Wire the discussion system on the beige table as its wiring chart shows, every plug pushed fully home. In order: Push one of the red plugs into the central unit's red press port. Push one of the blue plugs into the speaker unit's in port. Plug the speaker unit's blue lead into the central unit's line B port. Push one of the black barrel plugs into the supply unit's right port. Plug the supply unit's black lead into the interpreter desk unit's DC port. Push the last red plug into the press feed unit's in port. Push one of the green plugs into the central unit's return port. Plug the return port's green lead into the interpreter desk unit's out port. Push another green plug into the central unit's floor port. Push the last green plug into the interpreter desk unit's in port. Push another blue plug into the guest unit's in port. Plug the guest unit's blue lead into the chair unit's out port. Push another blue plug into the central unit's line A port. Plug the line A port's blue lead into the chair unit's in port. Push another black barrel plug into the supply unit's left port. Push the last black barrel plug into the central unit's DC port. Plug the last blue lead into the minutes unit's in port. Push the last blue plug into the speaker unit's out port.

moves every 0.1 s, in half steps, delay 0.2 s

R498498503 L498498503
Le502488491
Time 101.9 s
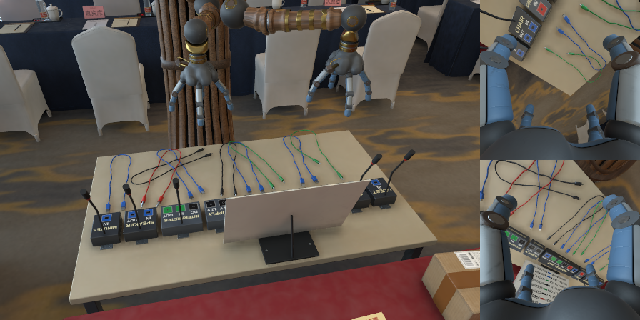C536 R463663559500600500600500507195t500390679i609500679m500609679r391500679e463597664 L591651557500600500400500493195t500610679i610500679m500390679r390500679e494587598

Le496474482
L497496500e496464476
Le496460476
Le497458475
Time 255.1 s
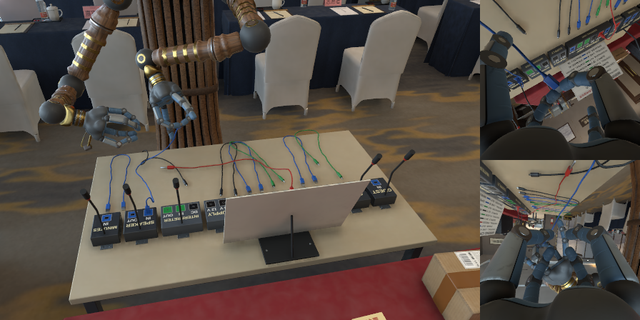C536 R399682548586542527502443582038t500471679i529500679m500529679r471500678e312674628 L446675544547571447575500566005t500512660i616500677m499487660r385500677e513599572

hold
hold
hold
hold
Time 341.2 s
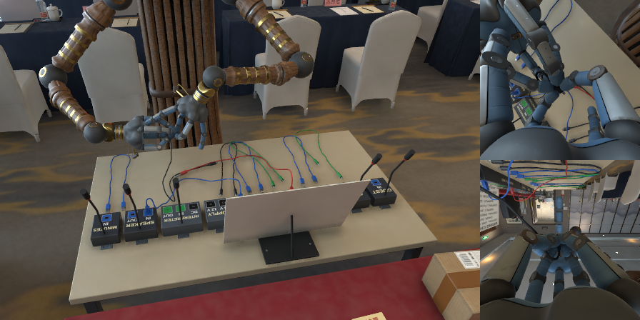C536 R432690557597512520494430571004t500488673i510495681m501512678r485499679e298661622 L436694558444582489480500598011t500514659i621500676m499483661r384500676e563646621

R502498504512510504500t500515490i458505465m496463471r538500471 L520466523t500505502i514500491m501497501r482500489
R500498503522518507500t500510494i465505474m496470479r531500479 L516468531t500499500i513500490m501499500r488500492
R496500505528520510500t500512492i462505471m496467475r535498475e473478512 L515468540i511500491r492500494
R493504502530522511500t500515491i459505467m495463472r538494471 L515466545t500498500m501508493r493500495
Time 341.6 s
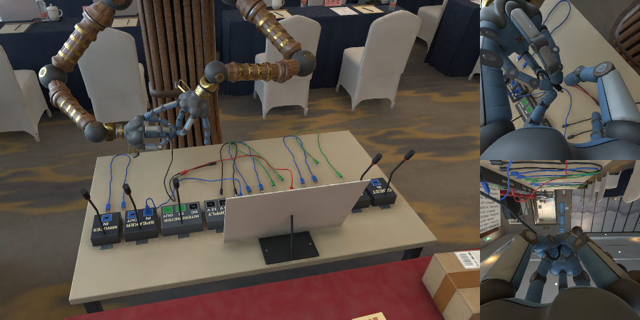C536 R433690557598512518497427568004t500488673i510495681m502512678r485501679e297660623 L438689561444582489480500598030t500525663i634500667m500475666r366500666e566644623

R492506501530522511500t500515490i457503463m500468473r538489469 L517466546t500499500m499511491e524486521
R490506497529524508500t500516489 L514466547i502500498m499516489r496500497e524486521
R499498504529522505500t500491506i495505500m499506505r499489502 L506484531m500503499
R499498504529522505500t500494506i493505500m499504505r501489503
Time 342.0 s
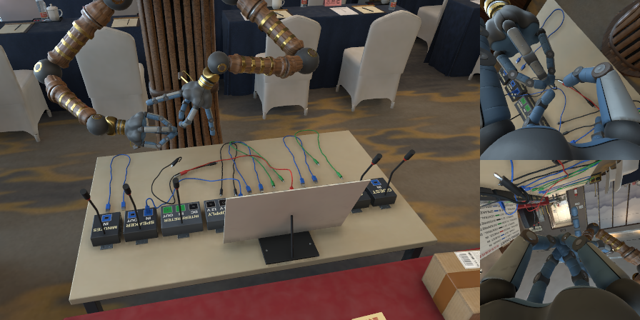C536 R433690558599516506511414550000t500489673i509495680m501503674r490511676e291655626 L441683570444582489480500598027t500522663i645500659m501476663r356500659e570642627

R499498504528522504500i496505497m499503504r503489502 L500500503m500498502
R502498504526520503500t500501502i494504495m499499502r508496499e478470493
R502498504516512502500t500504501r508499498
R500498503504504501500t500505500
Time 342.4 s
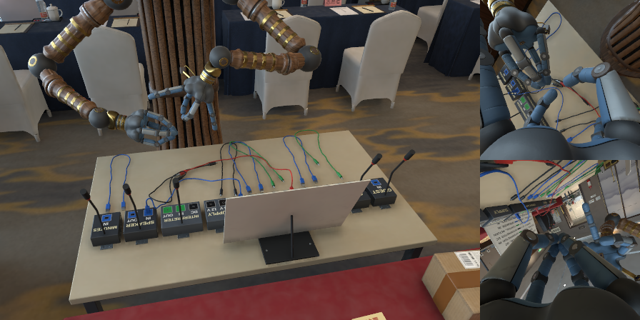C536 R433690558598520492521405524007t500483679i510497683m500509680r487500681e285648627 L442681573444582489480500598023t500522663i646500658m500479662r355500658e572642629

R500498503t500506499
Rt500507499
R499498502t500503499i500501497m500499497r501501497
R468494492495496503500t500497499i506500497m499505497r495500497 L497502495494510495500
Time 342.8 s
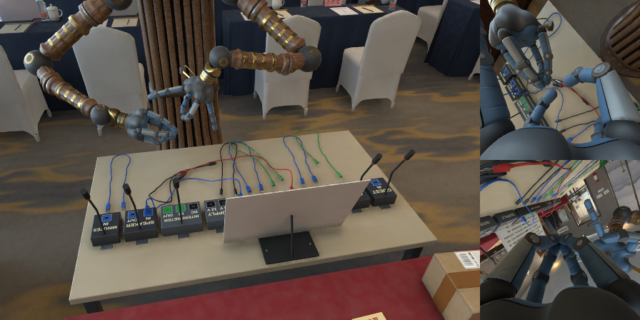C536 R433690558597521489523404519005t500487680i511499681m500511682r489500682e284647627 L442681573444582489480500598024t500522663i646500658m500479663r355500658e572642629

R430492483488490509500t500488500i512499498m499512498r489500498e476472514 L492508484487522490500
R408490478484488510500t500484501i515499499m499515498r485500499e470464515 L487510477484528488500
R405490478483486509500t500488499i513500500m500513500r486500500e473466515 L487512477483530486500
R406490480483486509500t500494499e479470511 L488510480483530486500
